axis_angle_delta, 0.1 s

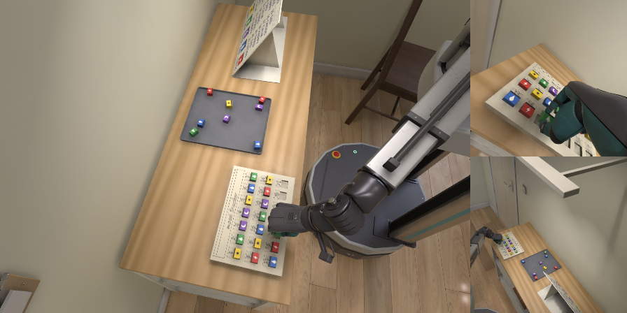R 437 539 53, 0 -1 -100, 100 8 0, 0, tips 15 34 122, 16 64 122, 7 32 70, -8 28 64, -17 31 56. Base. Camera 496 779 855, 14 -47 -87, -95 -31 1

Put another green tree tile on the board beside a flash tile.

position: -0.1 0.2 -0.3; rotation: 0.01 -0.12 0.99 0.6; gripper: 0.0; thumb: 0.3 1.5 -0.6; index: 0.2 -1.4 -0.4; middle: 0.0 0.0 0.0; ring: 0.0 0.1 -0.2; little: 0.0 0.0 0.1
base: 0.0 0.0 0.0
